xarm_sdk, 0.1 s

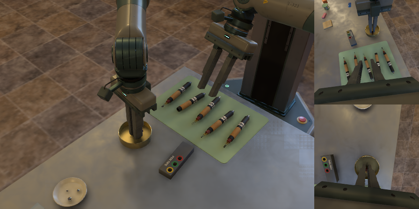R 775 -55 18, 0 0 -100, -22 -98 0, 9. L 583 46 96, 46 -10 -88, -21 -98 0, 32. Camera 1252 402 745, -57 -45 -69, -62 79 -1
right.set_servo_cartesian([775.5, -54.8, 18.5, 179.9, 0.0, -12.5])
right.set_gripper_position(57)
left.set_servo_cartesian([583.4, 46.0, 95.7, 179.9, -28.1, -12.3])
left.set_gripper_position(210)

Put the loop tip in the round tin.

right.set_servo_cartesian([774.9, -55.2, 19.3, 179.9, 0.0, -12.5])
right.set_gripper_position(197)
left.set_servo_cartesian([583.5, 46.2, 95.7, 179.9, -28.1, -12.3])
